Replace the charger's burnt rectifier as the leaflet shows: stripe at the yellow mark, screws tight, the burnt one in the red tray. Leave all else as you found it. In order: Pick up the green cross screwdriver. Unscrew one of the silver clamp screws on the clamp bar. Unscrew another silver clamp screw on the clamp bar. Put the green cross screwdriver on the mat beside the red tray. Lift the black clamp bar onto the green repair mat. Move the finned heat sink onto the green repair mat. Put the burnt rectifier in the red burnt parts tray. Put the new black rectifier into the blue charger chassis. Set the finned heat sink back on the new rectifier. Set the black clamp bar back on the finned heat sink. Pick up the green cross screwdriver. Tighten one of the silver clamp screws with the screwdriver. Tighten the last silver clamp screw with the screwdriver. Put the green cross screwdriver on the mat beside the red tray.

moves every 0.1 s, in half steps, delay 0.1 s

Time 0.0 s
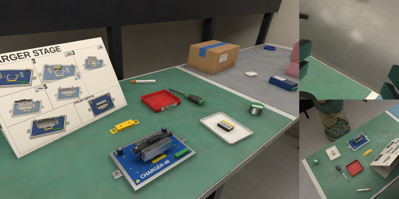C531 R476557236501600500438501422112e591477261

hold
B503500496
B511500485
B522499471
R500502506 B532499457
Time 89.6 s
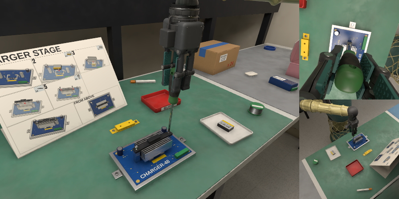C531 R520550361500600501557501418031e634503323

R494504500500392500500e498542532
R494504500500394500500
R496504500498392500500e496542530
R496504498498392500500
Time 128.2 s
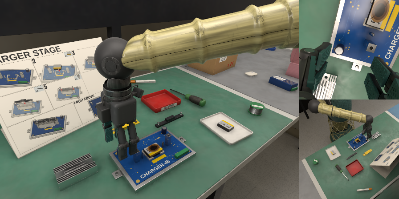C531 R488589345499600500558501419066e602505325

R594510532e584506506
R567524522e560510508
R537540512e529514510
R516544505e507514511
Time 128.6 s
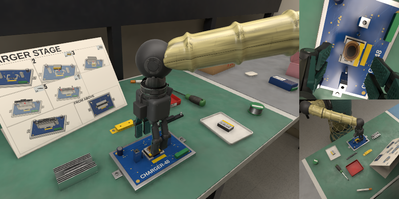C531 R506592351499600500558500419066e621506327

R504536500e497512508
R500520500e498508506
R500510500
hold
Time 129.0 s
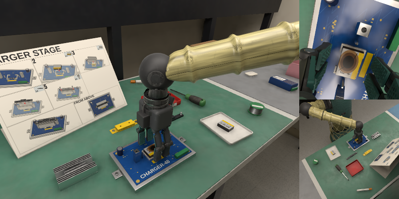C531 R508599351500600500558500419066e621509329

hold
hold
R500500500500500500460
R500500500500500500460
R498500498500500500460
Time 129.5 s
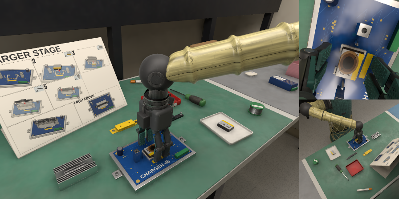C531 R508599351500600500558500419060e621509329

R498500498500500500460
R500500500500500500490
R500500500500500500490
R500498500500500500490
R500494500
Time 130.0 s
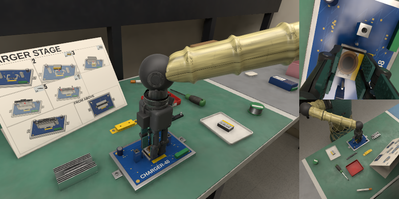C531 R508599351500600500558500419033e621509329

R500482500
R498466498
R500452502
R501444510500504500500
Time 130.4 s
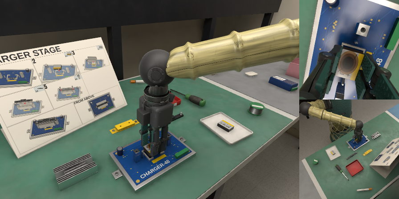C531 R507594351500600500558500419033e622507327

R504452532500510500500e504494494
R506468561500516500500e500504504
R510486587500522500500e493512510
R513496603500528500500e487518513
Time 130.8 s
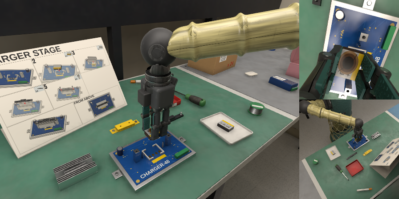C531 R509585361500600499550500414033e622507327

R515504613502530498500e481522517
R514504617502530498500e477524519
R516506617502532500500e473526518
R516506617502532500500e467530518
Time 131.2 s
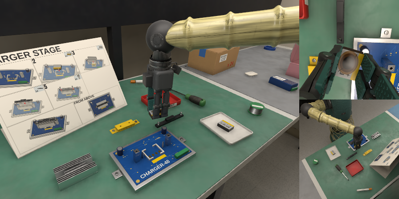C531 R512585383500600499533499405033e618511331

R516504619502530500500e460534521
R512506617502530500500e455536521
R514506615504532500500e446540523
R514508615504532498500e440550522
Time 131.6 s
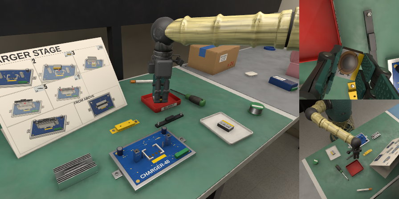C531 R515586408500600498510498400033e610519335

R513510603502528498500
R509518581502520500500
R505522552504514500500
R502520526
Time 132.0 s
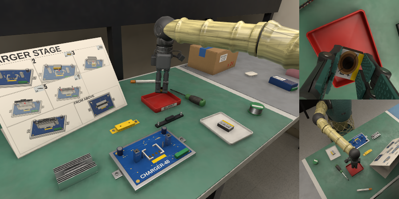C531 R518589430500600499489498401033e597530340

R499516508502502498500
R498508500
hold
hold
